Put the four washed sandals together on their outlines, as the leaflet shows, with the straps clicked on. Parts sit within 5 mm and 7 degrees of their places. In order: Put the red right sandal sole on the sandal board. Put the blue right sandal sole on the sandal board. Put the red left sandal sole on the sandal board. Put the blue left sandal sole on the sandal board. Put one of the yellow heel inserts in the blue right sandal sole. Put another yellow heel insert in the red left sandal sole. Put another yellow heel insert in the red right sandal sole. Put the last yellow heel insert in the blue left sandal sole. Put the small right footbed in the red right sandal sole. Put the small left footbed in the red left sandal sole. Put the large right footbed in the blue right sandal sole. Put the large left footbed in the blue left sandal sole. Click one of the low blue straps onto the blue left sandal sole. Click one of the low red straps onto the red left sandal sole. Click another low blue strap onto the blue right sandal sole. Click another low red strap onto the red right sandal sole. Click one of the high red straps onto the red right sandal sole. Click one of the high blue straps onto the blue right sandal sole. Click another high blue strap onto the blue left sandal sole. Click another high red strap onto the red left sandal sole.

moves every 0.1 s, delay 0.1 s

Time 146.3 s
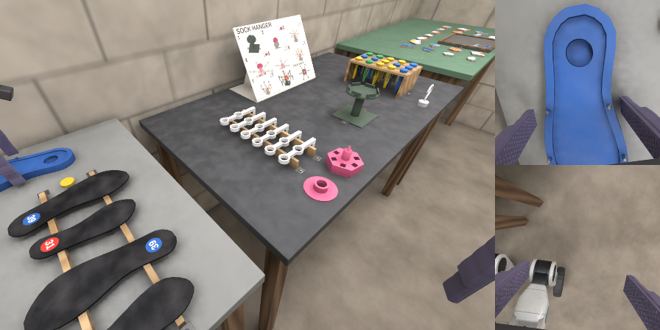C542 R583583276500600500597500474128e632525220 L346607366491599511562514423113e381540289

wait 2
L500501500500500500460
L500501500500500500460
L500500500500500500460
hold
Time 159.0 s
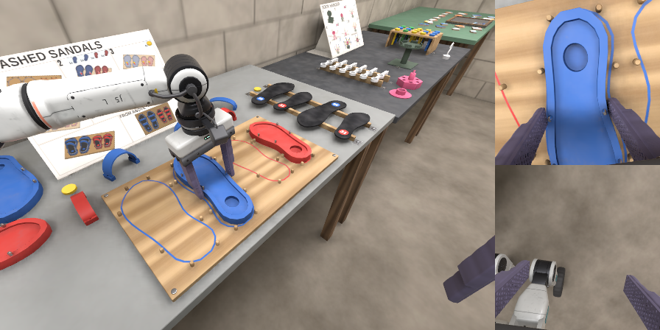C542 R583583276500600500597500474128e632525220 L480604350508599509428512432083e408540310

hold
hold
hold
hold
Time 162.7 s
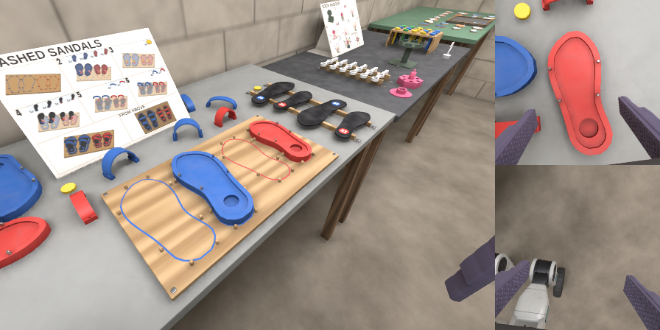C542 R583582276500600500597500474128e632524220 L368588300519597518570500428110e366541215

L509522507
L509527507500499500500
L507528505
L504526503501500500500e501506498
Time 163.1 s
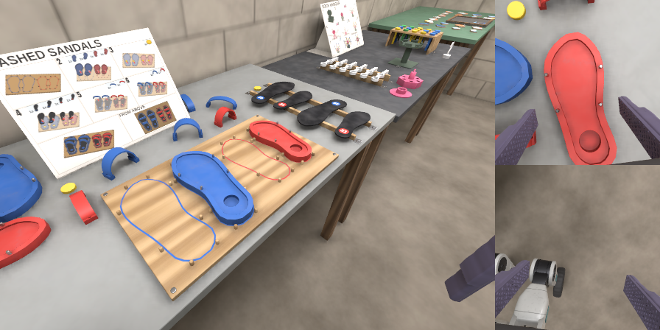C542 R583582276500600500597500474128e632524220 L372596302519597518570499429110e366541216

L501522501
L500516500
L500510500
L500504500
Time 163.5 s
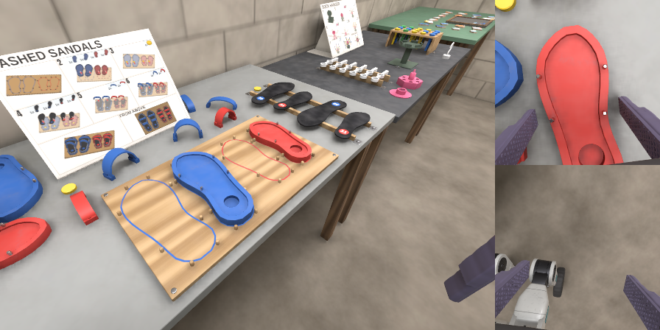C542 R583582276500600500597500474128e632525220 L373607303519597518570500429110e367543216

hold
hold
L500500500500500500460
L500500500500500500460
L500500500500500500460
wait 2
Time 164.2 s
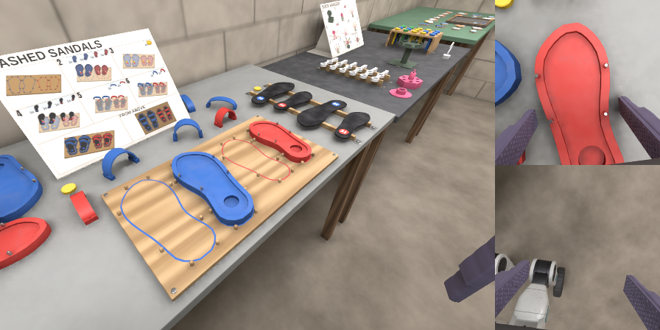C542 R583582276500600500597500474128e632525220 L373608303519597518570500429110e367543216

hold
L500500500500500500460
L500500500500500500490
L501494500500500500490
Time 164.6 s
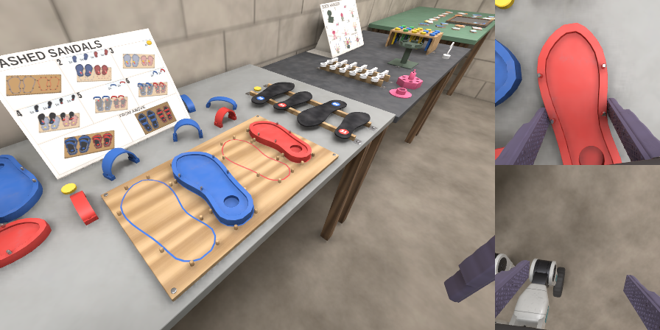C542 R583582276500600500597500474128e632525220 L372608303519597519570500429077e367543216

L501482500500500500490
L505472503500498500490
L513467507500495500490e498498507
L526469514500490500490e496500513
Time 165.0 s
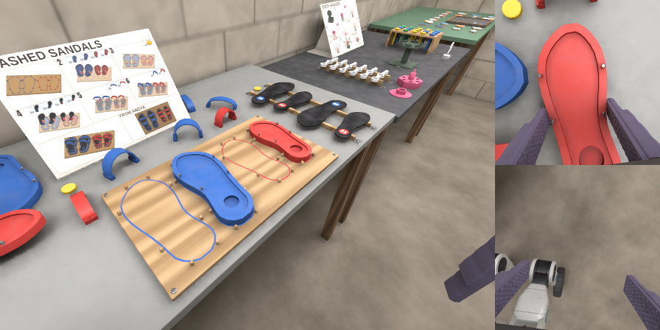C542 R583582276500600500597500474128e632525220 L374599304518597519572500430076e366542216

L539477520500485500490
L548486524499482500490
L551492527500481499490
L552497528500480499490
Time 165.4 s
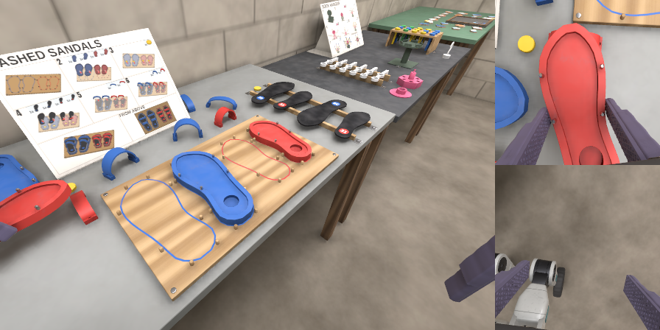C542 R583582276500600500597500474128e632525220 L392590313512597522586501449074e364540225

L553497527500480499500
L554497527501480499500
L553498527501480499500
L553498526500480500500
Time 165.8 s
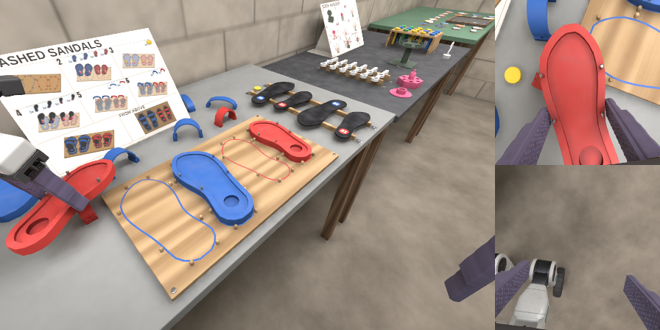C542 R583582276500600500597500474128e632524220 L415589325506597525597500477073e363537248

L553497527500479500500
Re500501500 L553497527501479499500e532499568
L553497527501480499500e539496563
L553497526501480500500
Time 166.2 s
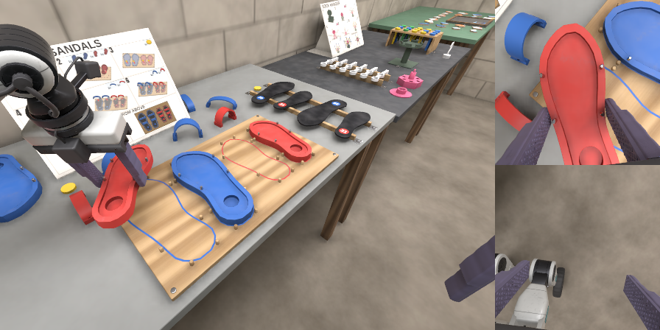C542 R583582276500600500597500474128e632524220 L438588337498597526600500508073e374537279

L553498526500480500500
L553498526501480500500
L553497526501480499500
L553497526501480499500
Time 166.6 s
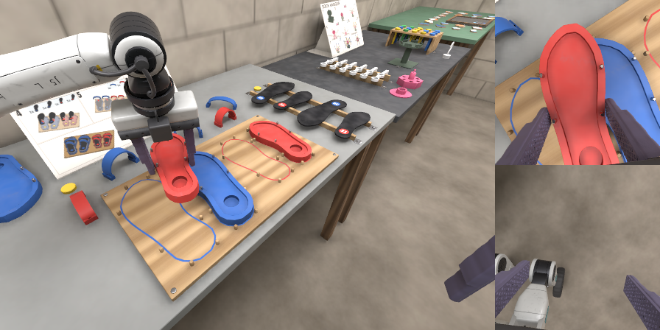C542 R583582276500600500597500474128e632525220 L461587348489597523593501538073e396536303

L553498525501481500500
L550498523501482500500
L543498520502484499500
L531498516502489499500
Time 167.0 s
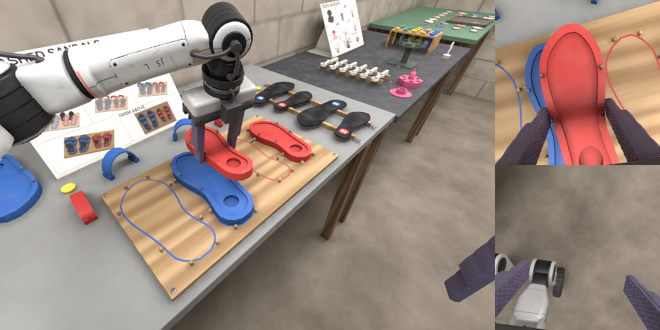C542 R583582276500600500597500474128e632525220 L483586359483597519578502563073e424534315

L520498511501493499500
L511499506501496499500
hold
hold
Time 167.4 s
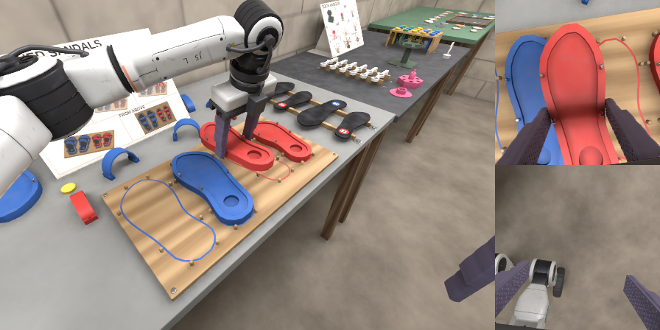C542 R583582276500600500597500474128e632525220 L491586363482596519571500570073e437533317

hold
hold
L507505507
L515511515
